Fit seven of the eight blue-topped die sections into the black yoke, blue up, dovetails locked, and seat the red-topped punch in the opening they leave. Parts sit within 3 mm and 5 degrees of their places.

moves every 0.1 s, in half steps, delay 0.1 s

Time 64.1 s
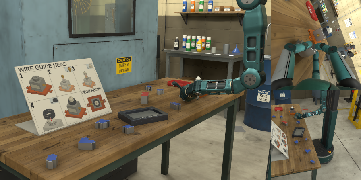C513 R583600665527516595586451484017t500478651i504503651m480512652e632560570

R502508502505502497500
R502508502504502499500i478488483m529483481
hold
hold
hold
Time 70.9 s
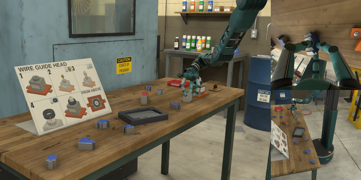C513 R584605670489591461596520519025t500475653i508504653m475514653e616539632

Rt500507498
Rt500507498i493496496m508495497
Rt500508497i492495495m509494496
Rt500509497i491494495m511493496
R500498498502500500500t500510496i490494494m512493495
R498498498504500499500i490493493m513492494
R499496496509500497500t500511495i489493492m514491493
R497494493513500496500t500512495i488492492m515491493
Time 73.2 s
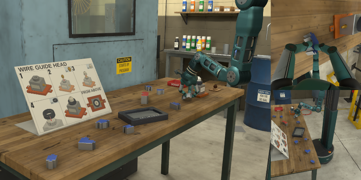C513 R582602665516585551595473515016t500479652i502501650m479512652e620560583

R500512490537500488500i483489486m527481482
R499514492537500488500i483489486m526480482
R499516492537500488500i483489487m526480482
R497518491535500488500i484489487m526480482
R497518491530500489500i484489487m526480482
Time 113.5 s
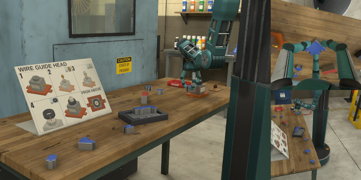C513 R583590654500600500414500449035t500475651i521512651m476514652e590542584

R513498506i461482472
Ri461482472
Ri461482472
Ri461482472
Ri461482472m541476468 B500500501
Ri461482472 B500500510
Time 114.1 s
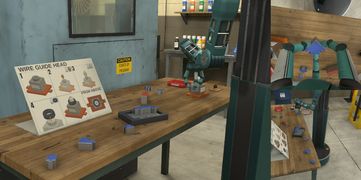C513 R586590656501600500411500454035t500475651i521512651m476514652e590542586

Ri461482472 B500500526
Ri461482472 B500500544
R498496498i461482472 B500500558
Ri461482472 B500500564
Ri461482472 B500500564
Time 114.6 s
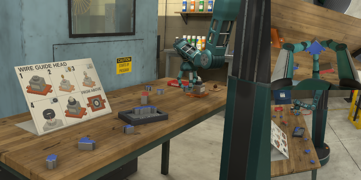C513 R575590651501600500419500442035t500475651i521512651m476514652e589542583

Rt499530484i461482473 B500500556
Rt499530484i461482473 B500500543
Ri461482473 B500500526
Ri461482473 B502500510
R502498500i461482473 B510500505
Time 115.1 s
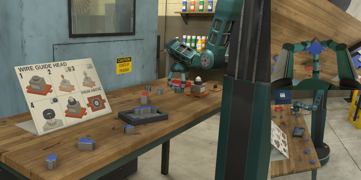C513 R563590643501600500429501430035t500475651i521512651m476514652e588542578

Ri461483472m542476467 B522500509
Ri461483472 B535500515
R493498493502500500500i461483472 B547501521
R491498492i461483473 B556501526
Rt499529484i461483473 B562501529
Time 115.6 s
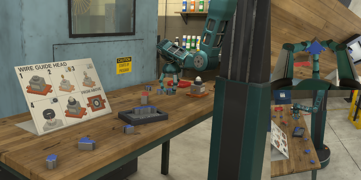C513 R547590631500600500433500426035t500475651i521512651m476514652e577542568

R498496498t499529484i461483473 B565502531
Rt499529484i461483473 B567502533
Rt499529484i461483473 B565502531
Rt499529484i461483473 B560502528
Rt499529484i461483473 B553501526
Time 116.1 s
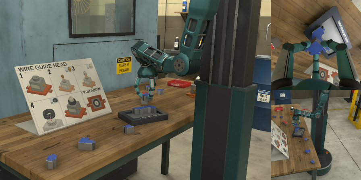C513 R515590600500600500442500419035t500475651i521512651m477514652e553542541

Rt499529484i461483473 B545501521
Rt499529484i461483473 B535501517
Rt499529484i461483473 B522500511
Rt499529484i461483473
Rt499529484i461483473
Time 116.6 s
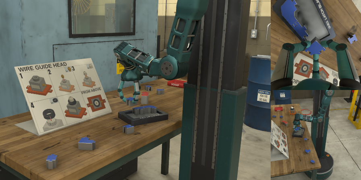C513 R498590581500600501447501415035t500475651i521512651m477514652e539542523

Rt499529484i461483473
Rt499529484i461483473
Rt499529484i461483473
Rt499529484i461483473
Rt499529484i461484473
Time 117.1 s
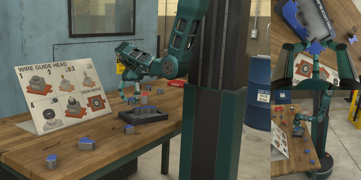C513 R499590582500600500447500415035t500475651i521512651m477514652e538542523

Rt499529484i461484473
Rt499529484i461484473
Rt499529484i461484473
Rt499529484i461484473
R506498499500502500500t499529484i461484473
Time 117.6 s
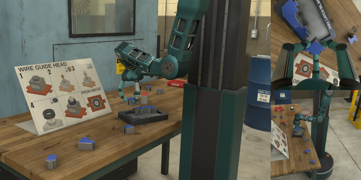C513 R499590582500600500447500415035t500475651i521512651m477514652e538542523

R522496504500504500500t499529484i461484473
R549498511500510500500t499529484i461484473
R580498519500516500500t499529484i461484473
R598502522500520500500t499529484i461484473
R598506520502520500500t499529484i461484473
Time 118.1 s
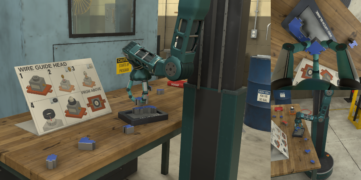C513 R511590585500600500439500420035t500475651i521512651m477514652e542543522

R582510517502516500500t499529484i461484473
R563512513500512500500t499529484i461484473
R541514509500508500500t499529485i461484474
R523516506500506498500t499529485i461484474
R512512502t499529485i461484474
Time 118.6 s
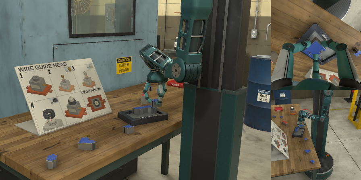C513 R529594589499600500430499428035t500475651i521512651m477514652e548544518

R504506501t499529484i461484473
R502500500502500500500t499529484i461484473
Rt499529485i461484474
Rt499529485i461484474
Rt499529485i461485474
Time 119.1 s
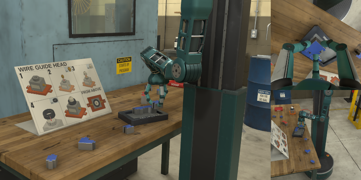C513 R530595589500600501430500429035t500475651i521512651m477514652e549544518

Rt499529485i461485474
R500500498t499529485i461485474
R500506498498500502500t499529485i461485474
R500508498t499529485i461485474
R500506500t499528485i461485474
R500506500t499528485i461485474m542476466
R500508500t499528485i461485474
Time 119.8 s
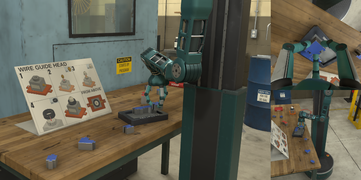C513 R530597589499600500430499429035t500475651i521512651m477514652e549544518

R500508498t499528485i461485474
R500506498t499528485i461485474
Rt499528485i461485474
R500500500t499528485i461485474
Rt499528485i461485474
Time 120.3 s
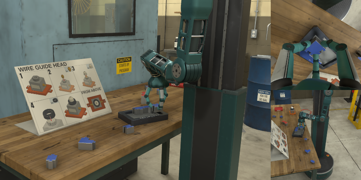C513 R530599589499600500430499429035t500475651i521512651m477514652e549544518

Rt499528485i461485474
Rt499528485i461485474
R502500500t499528485i461485474
R502506500502500500500t499528485i461485474
R502510500t499528485i461485474
R502512498t499528485i461485474m542476467
R502512500t499528485i461485474
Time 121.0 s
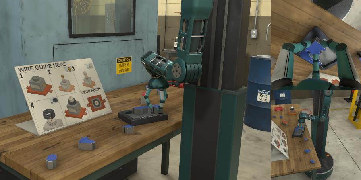C513 R530601589499600500430499429035t500475651i521512651m477514652e549544518

R500512500t499528485i461486474
R500508500t499528485i461486474
R500506500t499528485i461486474m542476466
Rt499528485i461486474
R500500500t499528485i461486474
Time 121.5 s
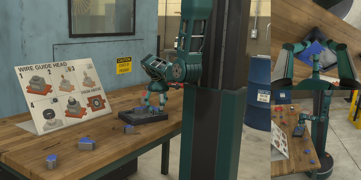C513 R530604589499600500430499429035t500475651i521512651m477514652e549544518

Rt499528485i461486474
Rt499528485i461486474
Rt499528485i461486474
R500500500t499515494i479491490m524486487
Rt500501500i499500500m501500500
R500500500t500499500i501500500m499500500
Rt500499500i501501500m499501500
Rt500498500i501501500m499500500
hold
Rt500499499
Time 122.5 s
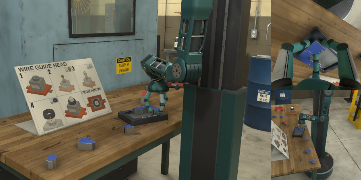C513 R530604589499600501430500429041t500471652i524514652m474515652e549544518

Ri500500499
hold
R502502498t500501500
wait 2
Rm500500499
hold
R500498500t500498500i502501500m498501499
R500486500t500491501i507504501m494503500
R500474500i507504501m493504500
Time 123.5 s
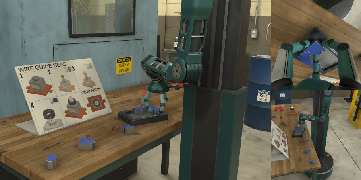C513 R530605589499600500430499429042t500472651i524514651m473516652e549544518

R500466500i506504501m496502500
R497464495500496500500
R476472473500482500500t500499501i502501501m500500501
R455484445500466500500
R431494419500448500500
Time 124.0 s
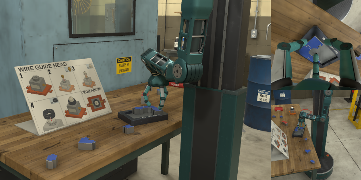C513 R528597587499600501434500425057t500463652i532518652m467519652e550544516

R418498402500436500500
R411500395500432500500
R411500395498432500500
R409502394498430502500
R407502394498430502500
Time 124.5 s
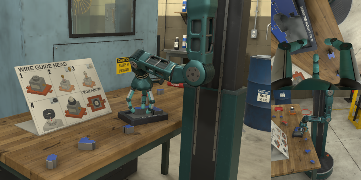C513 R508596562500600501482501402058t500463653i532519653m467519653e558544506

R408504392498430502500
R410504392498430502500
R410506392498430500500
R407504394498432502500
R407506394498432502500
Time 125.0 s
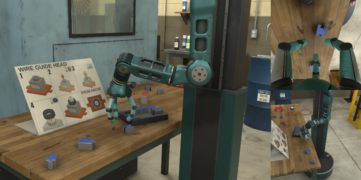C513 R484597534501600501544501410058t500463653i532519653m467519653e557544510

R413506397498434502500
R423506409498442502500
R436506425498452502500
R451506444498462502500
R464504461498472502500
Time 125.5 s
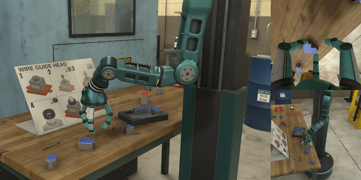C513 R464598509500600501585500447058t500463653i532519653m467519653e544544509

R474504473498482502500
R483504483500490500500
R492504490500494500500
R497502495
hold
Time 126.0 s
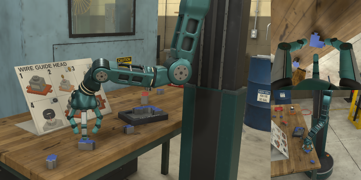C513 R458600502500600501592500461058t500463653i532519653m467519653e539543507

hold
R500508500t500506500i495497500m505497500
R498518500
R498530500t500506500m505497500
R498536500t500506500i495497500m505497500
R498532500t500506500i495497500m505497500
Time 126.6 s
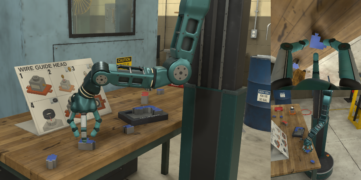C513 R457603502500600500592500461048t500468653i528516653m472516653e538543507

R500522500t500506500m505497500
Rt500501500i495497500m505497500
R502504500i500500499m505497500
Rm503499500
Rt500515494i484491492m516491492
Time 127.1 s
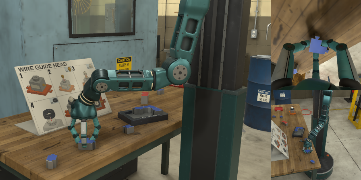C513 R457608502500600500592500461037t500472653i524514653m478513653e538543507

Rt500527487i470483483m529483481
Rt500527487i469482482m530482480
Ri471483483
Rt500524488
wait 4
R500496500
hold
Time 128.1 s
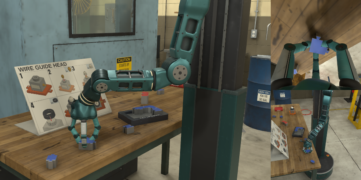C513 R457608502500600500592500461031t500476652i521512651m480512652e538543507

hold
R500490500
R500482500
R500474500
R501466504
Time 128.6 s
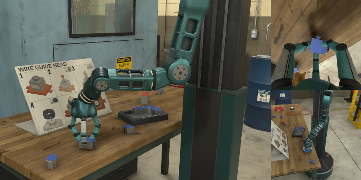C513 R457606502500600500592500461031t500477652i522512651m480512652e538543507

R509452520500506500500
R517436542500512500500t500527486i468481479m533481476
R533438575500522500500t500530483i464479474m536479472
R548450604500532500500t500532481i461477471m539478468
R557466622500538500500
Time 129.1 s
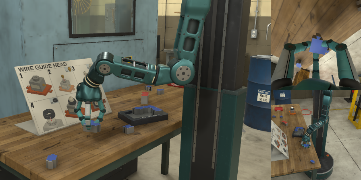C513 R462593513499600500587500451031t500477652i521512651m480512652e542543509

R558474626500538500500
R558484628500538498500
R558490628502540498500
R556496626502540498500
R556500628502540500500
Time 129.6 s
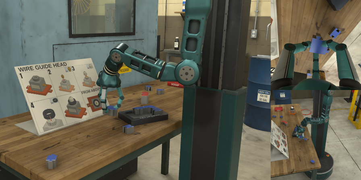C513 R477589546499600499564500424030t500477651i521512651m480512652e550544511

R556504628502538500500
R555508624502538498500
R549510609502532498500
R541512591502528498500
R529512566502520500500
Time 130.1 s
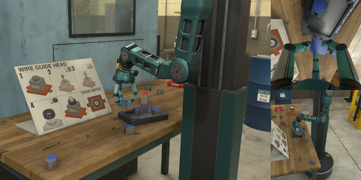C513 R491591577499600499537500407030t500477651i521512652m480511652e546544516

R520512548502514500500
R513512529502510498500
R507510518
R504506509500502500500
R501502504500502500500
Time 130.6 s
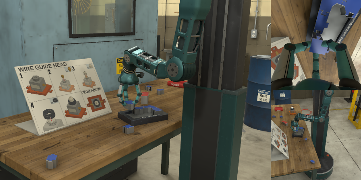C513 R495595587499600500527500404030t500477651i521512652m480511652e544543520

hold
hold
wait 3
R502498498
hold
hold
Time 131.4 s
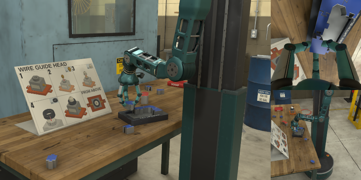C513 R495595587499600500527500404030t500477651i521512652m480511652e544543521

hold
R500502498499500496500
R502506498497500493500
R502506498497500495500
R502504500
R500506500
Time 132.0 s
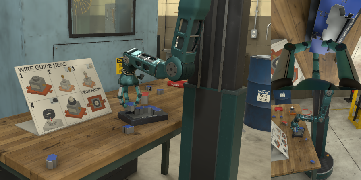C513 R495597586502600499527498404030t500477651i521512652m480511652e543543521

R500506500
R500506498
R500506498
Ri461478470m539479468
Rm539479468
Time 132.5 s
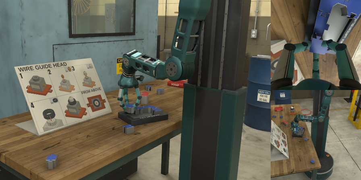C513 R495599587502600499527498404030t500477651i521512652m480511652e543543521

Rm539479468
Rm539479468
Rm539479468
R502502500500500498500t500531482m539479468
R502506502m539479468
R500510502m539479468
R500512500m539479468
